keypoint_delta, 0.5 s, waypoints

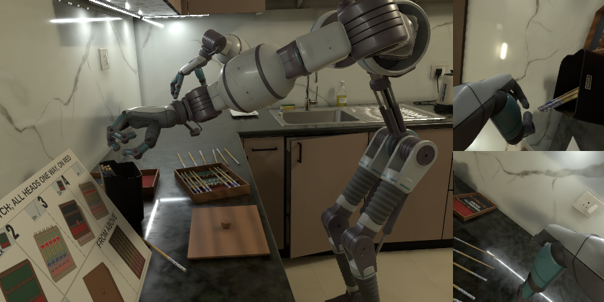R -164 218 1690, 0 100 0, -98 0 -18, 119, tips 21 -14 152, 30 130 154, 6 130 154. L -278 254 907, -49 60 -63, 86 44 -25, 0, tips 24 -44 133, 27 -74 135, 9 -54 93. Base. Camera 1284, -1 28 96, 100 4 0

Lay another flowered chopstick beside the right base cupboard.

R500500500500499500500500500i500500500m500500500 L530527476434470531437459545t500500500i500499500m500500500 B500500500
